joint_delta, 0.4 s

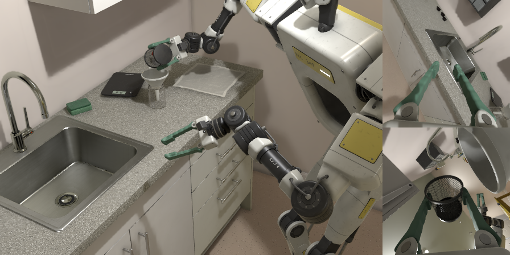R joints 81 101 -115 95 69 37 38, 453 -611 247, 85 51 13, -15 49 -86, 78. L joints 76 14 -72 112 -4 -73 -84, 624 -84 178, 82 -40 -42, -16 -85 49, 39. Torso joints 486. Camera 1098 1244 1171, -33 -77 -55, -91 41 -4

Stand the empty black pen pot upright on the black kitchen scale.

R491524580438414546386494 L500499503501498498499500 T499
